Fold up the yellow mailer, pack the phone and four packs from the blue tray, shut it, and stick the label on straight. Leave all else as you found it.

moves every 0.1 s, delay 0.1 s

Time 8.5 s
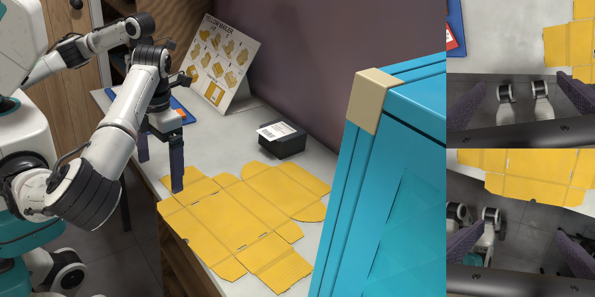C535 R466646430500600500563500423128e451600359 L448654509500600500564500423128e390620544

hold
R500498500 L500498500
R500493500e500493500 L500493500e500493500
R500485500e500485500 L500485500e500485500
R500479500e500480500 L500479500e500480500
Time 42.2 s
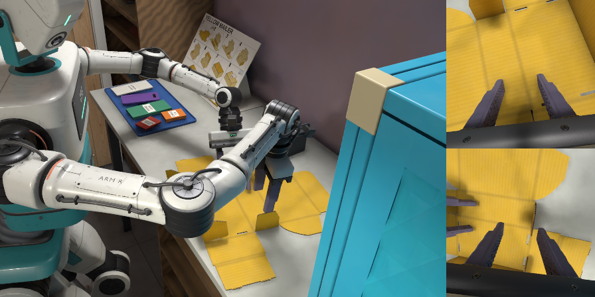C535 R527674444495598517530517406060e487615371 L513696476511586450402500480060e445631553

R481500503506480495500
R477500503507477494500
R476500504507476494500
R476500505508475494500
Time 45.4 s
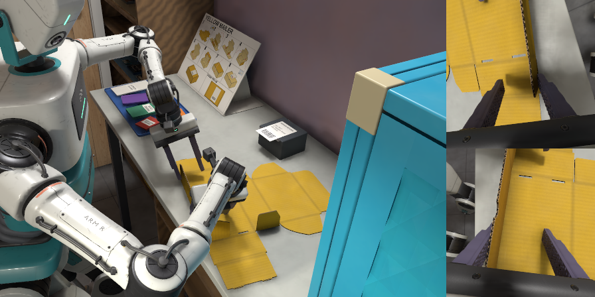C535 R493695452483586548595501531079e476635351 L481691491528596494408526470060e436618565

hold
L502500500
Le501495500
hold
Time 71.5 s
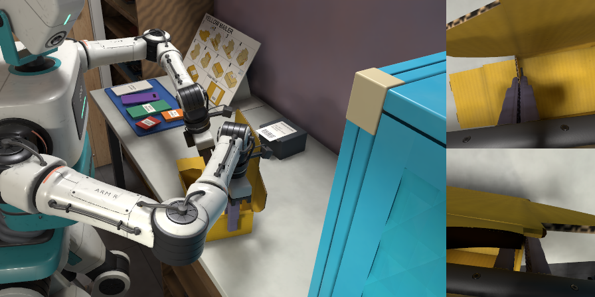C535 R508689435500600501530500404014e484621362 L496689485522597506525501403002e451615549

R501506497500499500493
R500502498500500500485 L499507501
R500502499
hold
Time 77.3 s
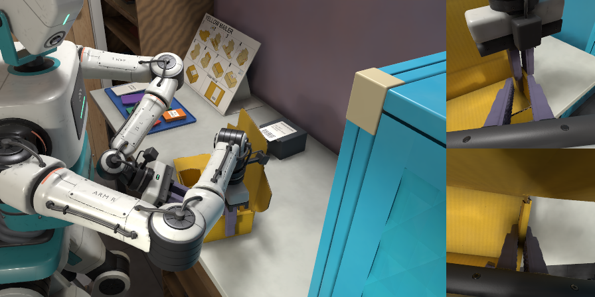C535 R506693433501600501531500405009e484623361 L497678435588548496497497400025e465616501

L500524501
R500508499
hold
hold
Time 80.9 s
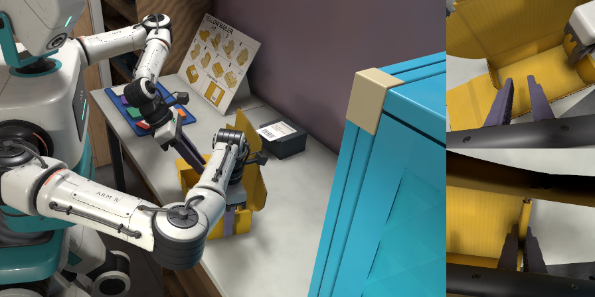C535 R505694435500600500527500404009e484623362 L488672474553585499503497400026e453603545

R493506508500505500500 L491504554499496519500
R494506507500505500500 L494507554500495519500e467498530
R496506505 L497509555500494519500e472499523
L499509555500494518500
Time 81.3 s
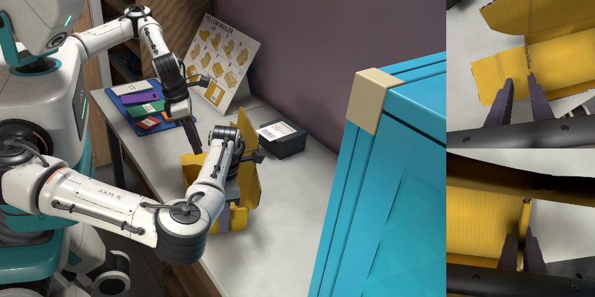C535 R503694438500600500520499402009e485624365 L485673498526596501510498401026e437602564

L498510554501494518500
L498509550501494517500
L499505530500496511500
L500502510
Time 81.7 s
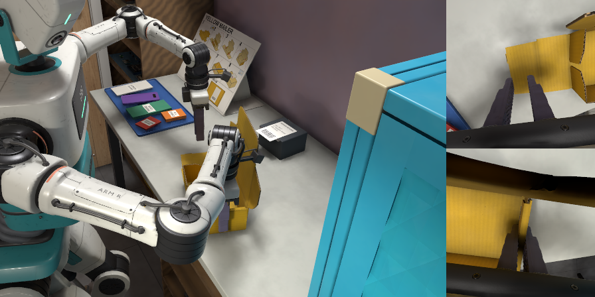C535 R502694438500600499520499402009e485623365 L485677521501600501519501402026e429604570

hold
hold
L500511507501500499474
L499522515
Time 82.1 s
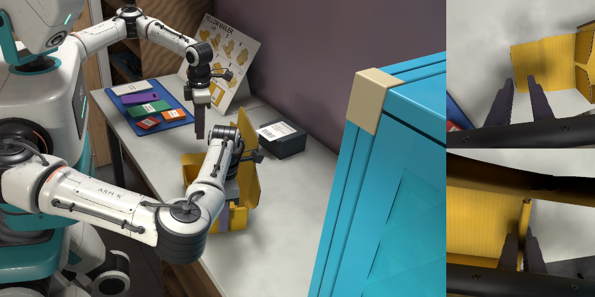C535 R502694438500600500520499402009e485623365 L484679522500600502520502402026e428605570

L497527519501500500500
L497528517e490508506
L498528512e495507503
L499527507
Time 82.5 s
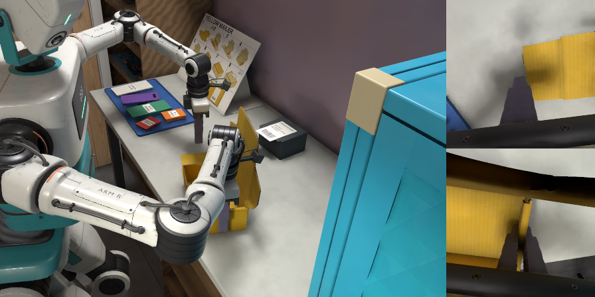C535 R502694438500600499520499402009e485624365 L483691530500600503520503402000e425609572

L500521503
L501514500
L501508497
L501503494
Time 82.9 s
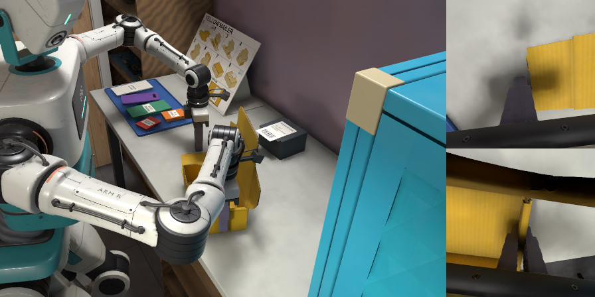C535 R502694438500600499520499402009e485623365 L483698530500600503520503402000e425612572

L502501492
L502501492
hold
L501500496
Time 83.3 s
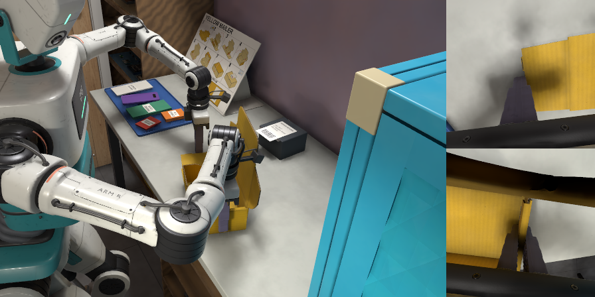C535 R502694438500600499520499402009e485623365 L484698528500600504520504402000e427612571

L501497496
L501493496
L501489495498500499500
L502486494496500499500
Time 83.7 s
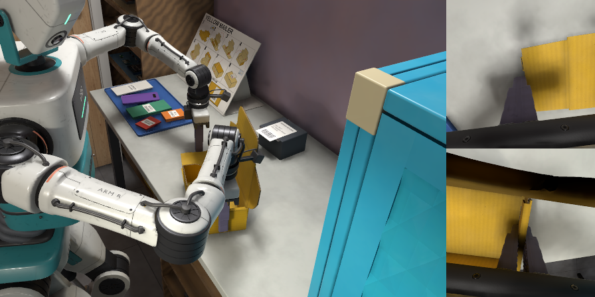C535 R502694438500600499520499402009e485623365 L484695528500600504520504402000e427611571

L502485491492500498500
L503486489489500497500
L503487485485501497500
L504488480483501497500
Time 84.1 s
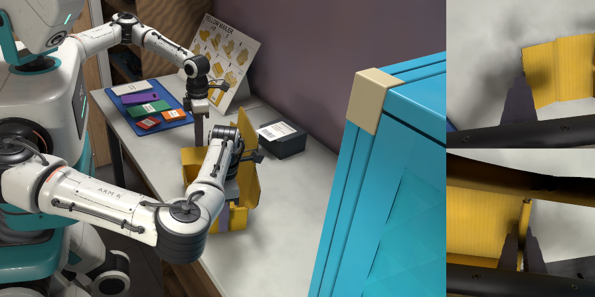C535 R502694438500600499520499402009e485623365 L484690526502600493520492402000e423610573

L505492474486500497500
L507497469491500498500e506500498
L507502469495500499500
L506504472
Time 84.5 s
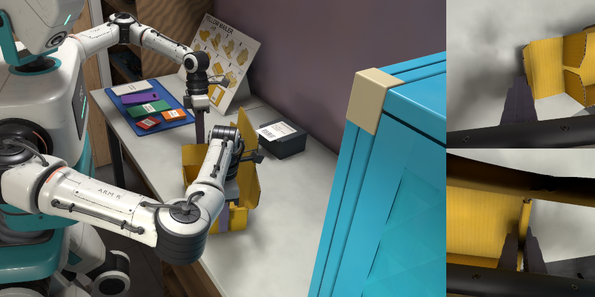C535 R502694438500600499520499402009e485624365 L486686516506597476519476405000e421611575

L503511483501500501500
L502518495505500501500
L500521504509500502500
L499521507511500503500
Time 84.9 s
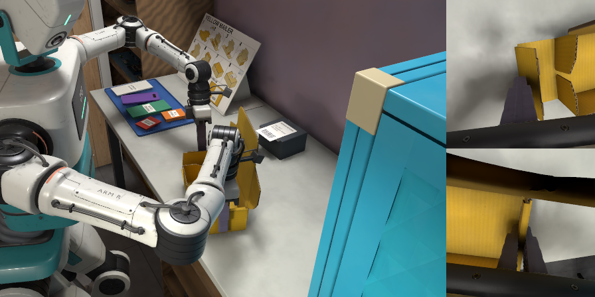C535 R502694438500600499520499402009e485624365 L487692510504598483519482404000e429612570

L499517506510500502500
L500513503508500502500
L501507500505500501500
L501502497503500500500
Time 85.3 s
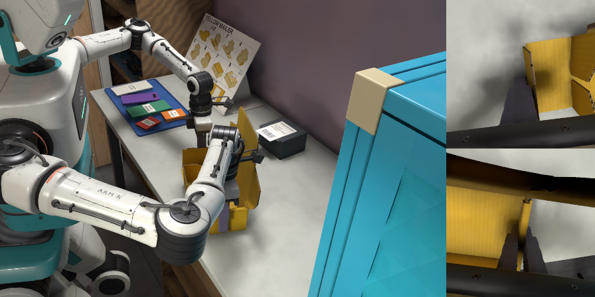C535 R502694438500600499520499402009e485624365 L487698512502600495520495402000e434613567

L501498496500500500500
L500494497498500500500
L501489496494500499500
L501486494489500498500e484496511
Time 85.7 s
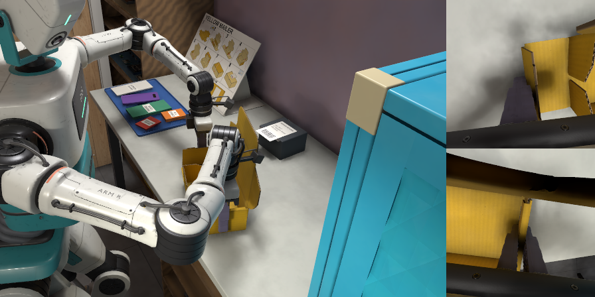C535 R502694438500600499520499402009e485624365 L487695511502600492520492402000e433612567

L502484491485500497500
L503483487483500496500
L504484482481501496500
L505485477481501496500
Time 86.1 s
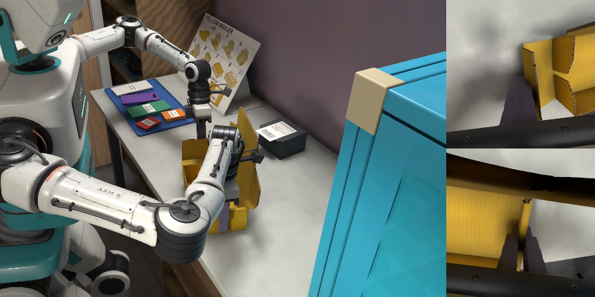C535 R502694438500600499520499402009e485623365 L488688508507595469519468407000e424613573

L506488473483500496500
L506492473485500497500
L505490479488500497500
L504490483490500498500
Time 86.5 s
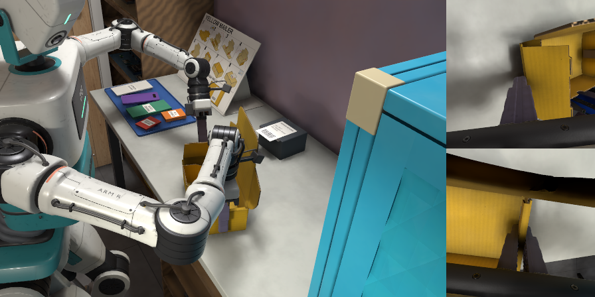C535 R502694438500600499520499402009e485623365 L490683498510586451517450415000e422615574

L503493490494500499500
hold
hold
hold
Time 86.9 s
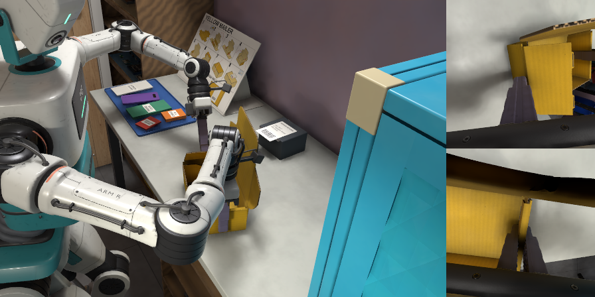C535 R502694438500600500520500402009e485623365 L490681494511583445516444419000e421617574

L500500500500500500540
L501500500500500500540
L501500500500500500540
L501500500499500500540
L500500500499500500540
L501498500500500499521
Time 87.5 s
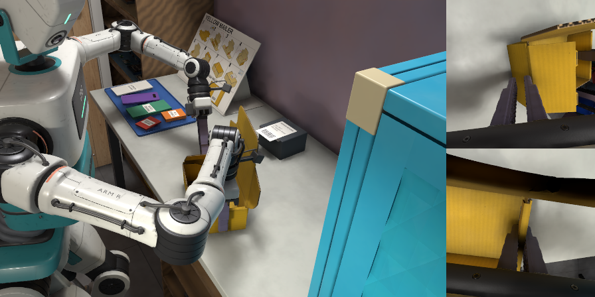C535 R502694438500600501520501402009e485624364 L490682495511583445516444419025e421617574

R499506500497500500500
hold
L502498490498500500500
L503498482497499500500
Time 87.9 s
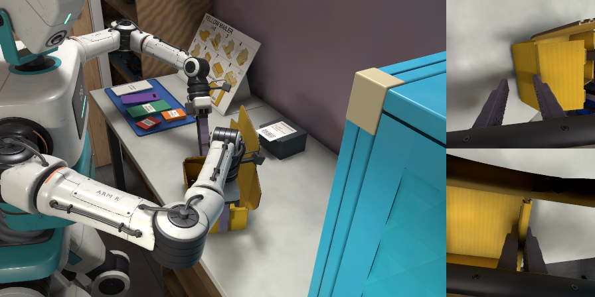C535 R502694438500600503520503402009e484624363 L490681496512583446516445418044e421617574

L505498475e513499494
L506499471499501500500
L506502471506501501500
L505505473517501504500
